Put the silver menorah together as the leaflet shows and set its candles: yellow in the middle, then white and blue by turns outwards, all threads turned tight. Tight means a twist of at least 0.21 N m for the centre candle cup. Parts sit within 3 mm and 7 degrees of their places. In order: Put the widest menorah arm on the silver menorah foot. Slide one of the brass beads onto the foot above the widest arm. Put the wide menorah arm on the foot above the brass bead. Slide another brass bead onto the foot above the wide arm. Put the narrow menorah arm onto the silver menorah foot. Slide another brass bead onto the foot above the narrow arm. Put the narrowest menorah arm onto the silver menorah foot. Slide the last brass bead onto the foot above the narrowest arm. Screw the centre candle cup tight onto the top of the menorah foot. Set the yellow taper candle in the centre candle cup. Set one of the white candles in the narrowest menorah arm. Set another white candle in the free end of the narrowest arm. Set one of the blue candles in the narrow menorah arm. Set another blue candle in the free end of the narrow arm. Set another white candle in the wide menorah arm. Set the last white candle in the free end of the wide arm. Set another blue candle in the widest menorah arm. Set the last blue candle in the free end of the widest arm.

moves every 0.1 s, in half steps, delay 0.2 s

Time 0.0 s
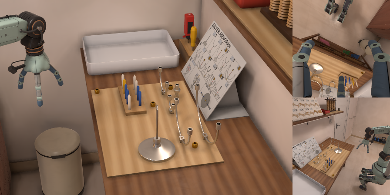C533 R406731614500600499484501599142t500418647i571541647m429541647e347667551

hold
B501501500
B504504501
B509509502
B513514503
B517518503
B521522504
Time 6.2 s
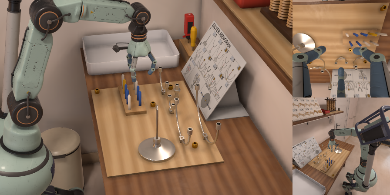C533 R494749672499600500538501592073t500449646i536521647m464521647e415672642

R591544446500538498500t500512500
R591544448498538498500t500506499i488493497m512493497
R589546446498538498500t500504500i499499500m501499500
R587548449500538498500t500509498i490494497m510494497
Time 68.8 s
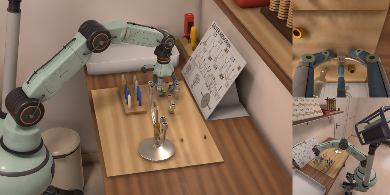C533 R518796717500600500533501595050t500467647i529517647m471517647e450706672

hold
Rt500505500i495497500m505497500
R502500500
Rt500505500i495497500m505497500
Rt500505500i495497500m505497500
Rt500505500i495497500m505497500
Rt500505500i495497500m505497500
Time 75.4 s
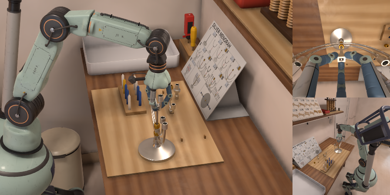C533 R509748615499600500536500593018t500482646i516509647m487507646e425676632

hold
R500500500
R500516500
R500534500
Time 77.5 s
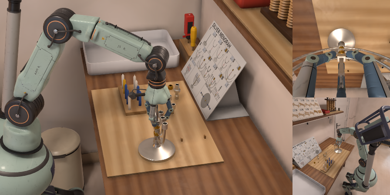C533 R509764615500600499536501593032t500475646i521512647m481511646e427677632

hold
hold
R500478500
R498452500t500497500i503501500m498501500
R498424502
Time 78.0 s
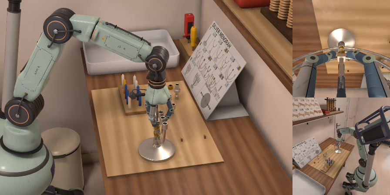C533 R509764615499600500536501593033t500476646i521512646m479513646e427677632

R499408506i502501500
R499400515
R499402523
R499410541
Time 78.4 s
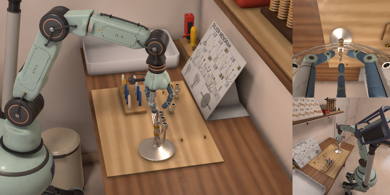C533 R509749616500600499536501593038t500473646i523513646m477514646e424675633

R498426558
R498456576
R497484591
R497504601
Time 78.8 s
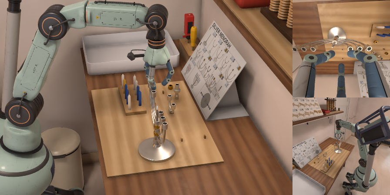C533 R508728626500600499536501593038t500473646i523513647m477514646e422675635

R497516601
R495524603
R497530601
R498538597
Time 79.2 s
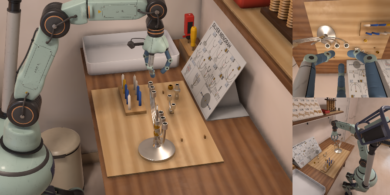C533 R508730648499600499536502593038t500473646i523513647m477514646e422675639

R497546593
R496554589
R497562582
R497572574
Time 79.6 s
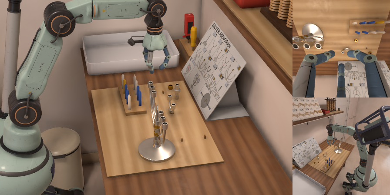C533 R507739668499600498536502593038t500473646i523513646m477514646e424676644

R498582566
R499588553
R499594545
R499596535
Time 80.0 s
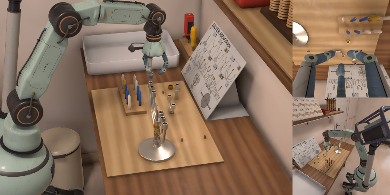C533 R507753682499600498536502593038t500473646i523513647m477514646e428679649

R500600527
R499598516
R500588508
R499572504
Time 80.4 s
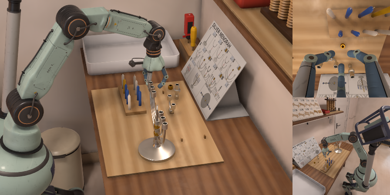C533 R507777691499600499536502593038t500473646i523513647m477514646e434683654

R498548502
R500524500
R500508500
hold
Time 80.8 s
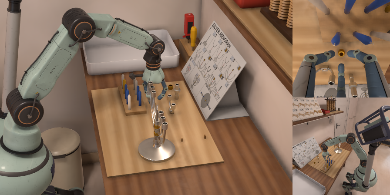C533 R506790692499600499536501593038t500473646i523513647m477514646e438687656

hold
R500498500
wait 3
R500502500
R500506500
R500510500
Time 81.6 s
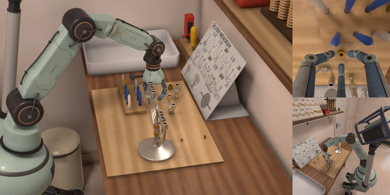C533 R506790692500600499536501593038t500473646i523513647m477514646e438688657

R500512500
R500512500
R500512500
R500512500
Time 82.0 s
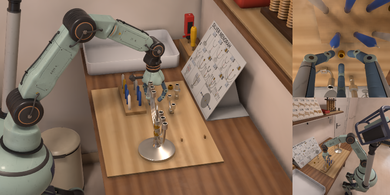C533 R507792692500600499536501593038t500473646i523513646m477514646e439688657

R500510500
R500510500
R500508500
hold
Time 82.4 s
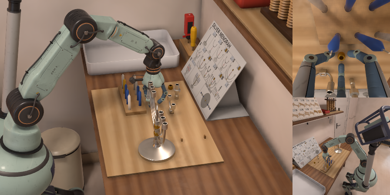C533 R506795692499600499536501593038t500473646i523513647m477514646e440689657

hold
Rt500502500i498499500m501499500
Rt500505500i496498500m503498500
Ri496498500
Rt500505500i496498500m503498500
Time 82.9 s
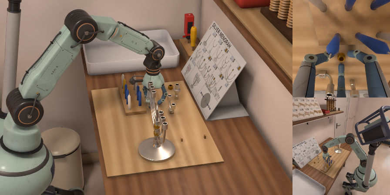C533 R506796692500600499536501593037t500473646i523513646m477514646e440689657

Rt500505500i496498500m503498500
Rt500505500i496498500m503498500
Rt500505500i496498500m503498500
Rt500505500i496497500m503498500
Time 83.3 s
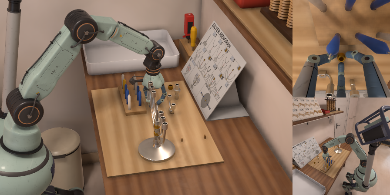C533 R506796692500600499536501593027t500480646i518511647m481511646e440689657

Rt500503500i496497500m503498501
Rt500501499i498499499m501500500
Rt500506497i492495495m507496496
Rt500511494i486492491m513492492
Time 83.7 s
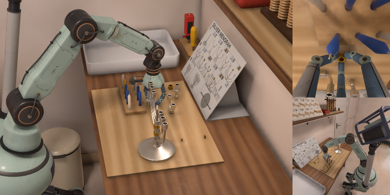C533 R506796692500600499536501593020t500484647i515509647m483510647e440689657

Rt500513493i484490490m516491491
Rt500512494i485491492m514492492
Rt500508496i490494495m510495495
Rm510494495
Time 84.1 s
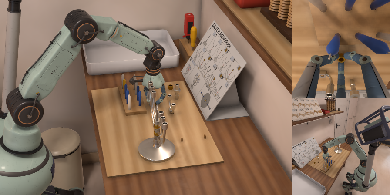C533 R506796692500600499536501593017t500485646i514508646m484509646e440689657

hold
hold
R500484498
R500460498
R499432496
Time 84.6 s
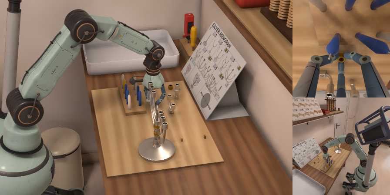C533 R506796692500600499536501593017t500485646i514508646m484509646e440689657

R500412492
R501400484
R501398477t500510496i488493494
R502400469t500511495i486492492m513492493
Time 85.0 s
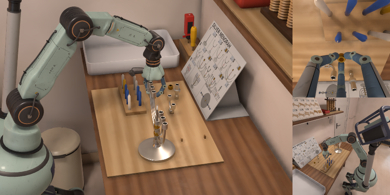C533 R506783691500600499536501593017t500485646i514508646m484509646e436685655

R501404459t500512494i485491491m514491492
R501410449
R503414438
R503424430
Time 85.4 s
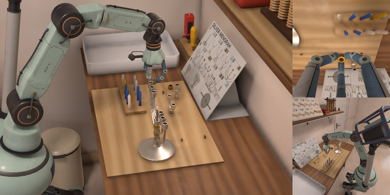C533 R507761684500600499536501593017t500485646i514508646m484509646e429680650

R504432421
R504440415
R503448409500498500500
R504458405
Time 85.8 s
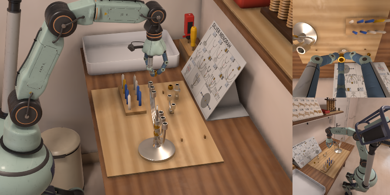C533 R507744669500600500536500593017t500485646i514508646m484509646e424676644

R506466403
R505472399t500511495i487492493m513493493
R505478397t500512495i485491492m515492492
R503486397
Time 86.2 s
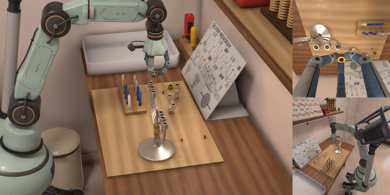C533 R508734649500600500535500594017t500485646i514508646m484509646e422675639

R505494397t500512494
R505512407t500510495i487492493m513492493
R504532423t500512494i485491491m514491492
R502542451
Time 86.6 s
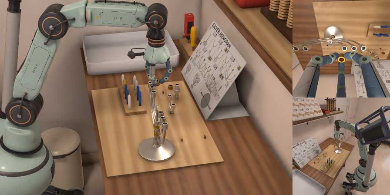C533 R508731627500600501535499594017t500485646i514508646m485509646e422675635

R501542477
R501528496t500511494i486491492
R500510500t500508496i490493495m510494495
hold
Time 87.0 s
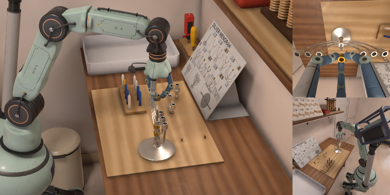C533 R509738615499600500535500594017t500485646i514508646m484509646e424675632

hold
hold
hold
hold
R500502500
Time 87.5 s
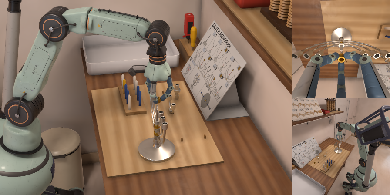C533 R509740615500600500535500594017t500485646i514508646m484509646e424675632

R498506500500500502500
R498510500
R498510500
R500510500498500500500
R500512500
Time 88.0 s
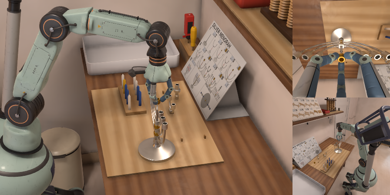C533 R509741615499600500535500594017t500485646i514508646m484509646e424675632

R500512500
R500510500
R500510500
R500512500
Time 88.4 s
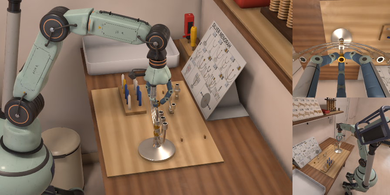C533 R509744615499600499535501594017t500485646i514508646m484509646e424676633

R500512500
R500512500
R500510500
R498510500
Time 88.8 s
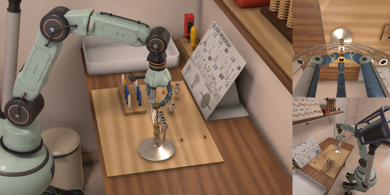C533 R509746615499600499535501594017t500485646i514508646m484509646e425676633

R498510500
R500508500
hold
hold
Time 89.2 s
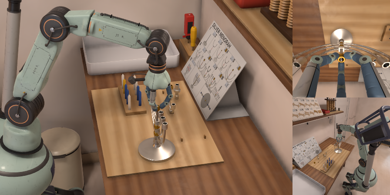C533 R508749615499600499535501594017t500485646i514508646m484509646e425676633

Ri489494494m509493495
R500500500
R500518500
R500540500
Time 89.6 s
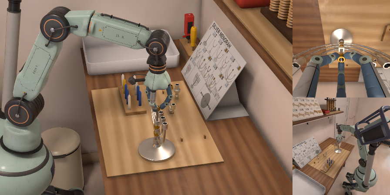C533 R508749615499600499535501594017t500485646i514508646m484509646e425676633

R500548500502500498500
R500544500
R498528500t500510496i488493494m512493494
R500512500t500508496i490494495m510494495
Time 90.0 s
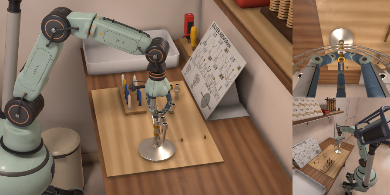C533 R508757615499600500535500594017t500485646i514509646m484508646e425676632

hold
hold
Rt500507497i491494496m509495496
Rt500503499i496498499m504498499
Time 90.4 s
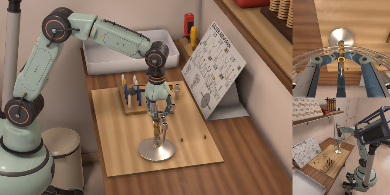C533 R509759615500600500535500594018t500485646i514508646m484509646e426676632

Rt500499500i500501500m499500500
Rt500497500i502501500m498501500
Rt500495500i504502500m496502500
Rt500493500i506503500m494504500
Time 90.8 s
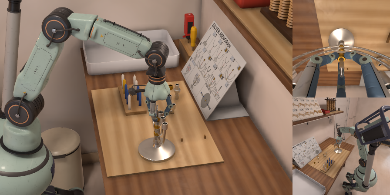C533 R509759615500600500535500594019t500484647i515509647m483509646e426676632

Rm496503500
Rm499501500
hold
hold
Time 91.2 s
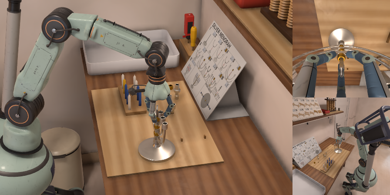C533 R509759615500600500535500594033t500476647i521512647m478513646e426676632

R500476500500504500500
R500448502500510500500t500494500i505503499m495503500
R501422506500520500500t500491500i507504499m493504500
R502406510500530500500i507504500
R505398523500534500500
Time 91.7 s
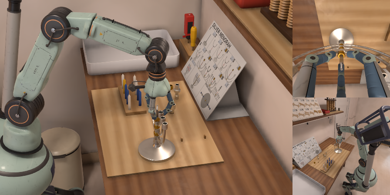C533 R509754615500600500538500592036t500474647i522513647m478513646e425676633

R510406539500534502500
R517432560500534502500
R523462577500532500500
R526500591500532500500
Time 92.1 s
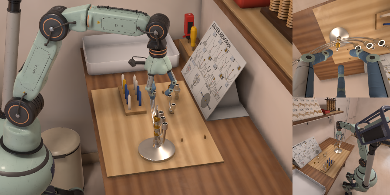C533 R510733620500600500559500581050t500467647i529517647m472516646e424675633

R527530597502534500500
R528548592502536500500
R525558589500536500500
R524564585500534500500
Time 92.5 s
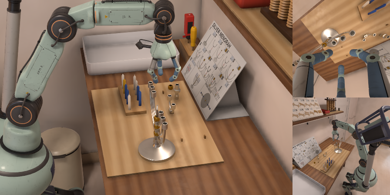C533 R515731638499600499577501564050t500467647i529517647m472516646e429678637

R524566585502536500500
R524566583502536500500
R523566581502534500500
R520574575502528500500
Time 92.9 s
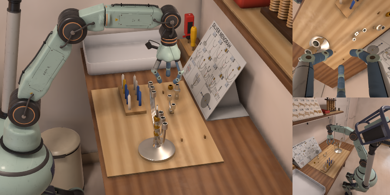C533 R521745657499600499591501541050t500467647i529517647m472516646e436683643

R518584566502522500500
R515592550502512498500
R510600539
R507600523
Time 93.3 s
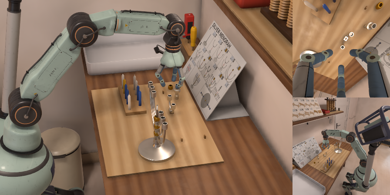C533 R525761673499600499598501520050t500467647i529517647m472516646e443689650

R503598514500500500500
R501586506
R500568502
R500552500
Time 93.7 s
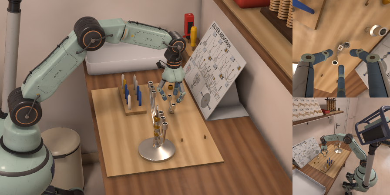C533 R527783679499600499598501518050t500467647i529517647m472516646e448695653

R500540498
R500522498
hold
R500500500
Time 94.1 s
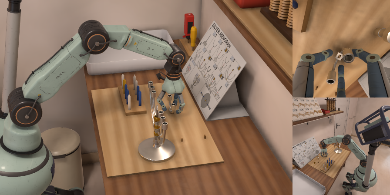C533 R527795680499600499598501518050t500467647i529517647m472516646e451699655

hold
hold
R498500500
R494500499t500505498i494496498m506497498
R494498499t500505500i496497500m504498500
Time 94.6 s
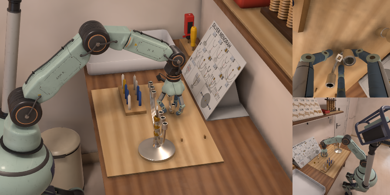C533 R527796680499600499598501518050t500467647i529517647m472516646e452699655

R494498499
Rt500502500i497498499m503498500
Rt500511496i485492494m514492494
Rt500504499i495498499m504498499
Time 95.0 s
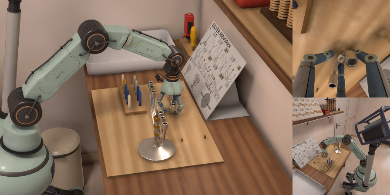C533 R526796679499600499598501518041t500471646i525514646m476514646e451698654

Rt500507498i492495497m508496497
Rt500511496i486492493m514492493
Rt500516493i480488489m520488489
hold
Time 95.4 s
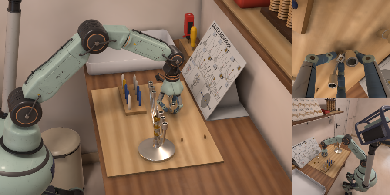C533 R526796679499600499598501518026t500478644i517510644m482511644e451698654

Rt500512495i480489488m521489488
Rt500511495
Ri479489488
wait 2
R498482498
R498460498
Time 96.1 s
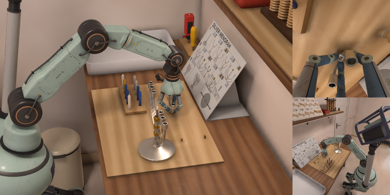C533 R526796679499600499598501518018t500485643i516508644m484509644e451698654

R498442498i482490489m518490489
R497426497t500506499i488493493m512493494
R498418490
R498444490t500508497i487493491m513493492
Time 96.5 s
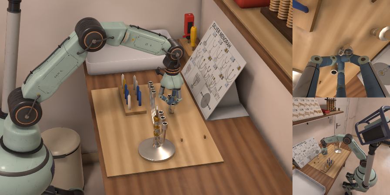C533 R526786679500600499598501519000t500492639i506503639m494503639e449695654

Rt500492506i508506506m491506506
Rt500497506i505504506m495504506
R500500500i503503505m496503505
Rt500504501i499500502m501500502
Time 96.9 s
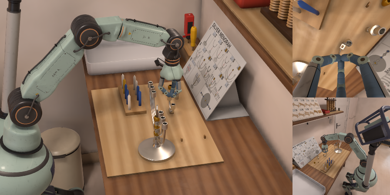C533 R525777678499600499598501518004t500490644i509505643m492505643e445692652

Rt500505500i496498500m503498500
Rt500505500i496497500m504497500
Rt500504500i496497500m504497500
Ri495497500m504497500
